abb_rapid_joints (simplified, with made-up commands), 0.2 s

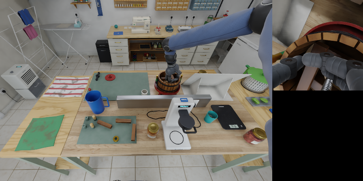R joints 105 26 -132 85 -68 1 34, 893 -327 146, 11 -31 -94, -38 86 -33, 14, tips 0 -34 177, 15 -14 156, -15 18 178. Torso joints 900. Base. Head 0 46. Camera 140 -6 806, 69 0 -72, 0 -100 0
MoveAbsJ [105.4,26.2,-132.3,85.4,-67.8,0.7,34.0], v10, fine, tool0;
g_MoveTo 13.8;
Set_thumb [0.0,-34.3,176.9];
Set_index [15.2,-14.1,155.9];
Set_middle [-15.2,18.1,178.3];
Set_torso [900.2];
Set_base [0.0,0.0,0.0];
Set_head [0.0,46.0];

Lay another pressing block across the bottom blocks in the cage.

MoveAbsJ [107.5,26.6,-132.1,86.5,-69.1,1.7,33.9], v150, fine, tool0;
Set_thumb [0.0,-34.2,176.9];
Set_index [15.2,-14.2,155.9];
Set_middle [-15.2,17.7,178.3];
Set_base [0.1,0.0,0.0];
